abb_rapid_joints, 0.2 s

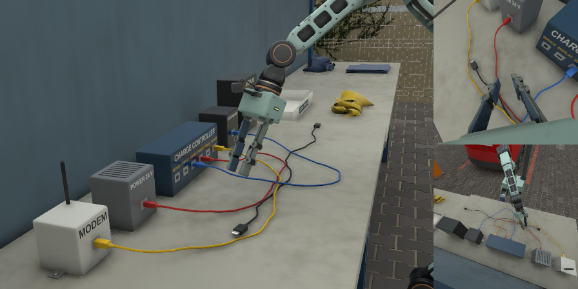R joints 6 41 35 94 -3 29 -42, 598 293 955, 23 44 -87, 88 -47 0, 33. Torso joints 348. Base. Camera 235 1278 1345, 37 -88 -31, -92 -38 -4
MoveAbsJ [5.7,40.8,34.6,93.6,-2.6,28.6,-42.1], vmax, fine, tool0;
g_MoveTo 32.8;
Set_torso [348.0];
Set_base [0.0,0.0,0.0];

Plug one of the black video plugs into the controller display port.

MoveAbsJ [1.6,43.8,36.1,89.7,-4.4,31.3,-44.3], vmax, fine, tool0;
Set_base [0.2,0.0,0.0];
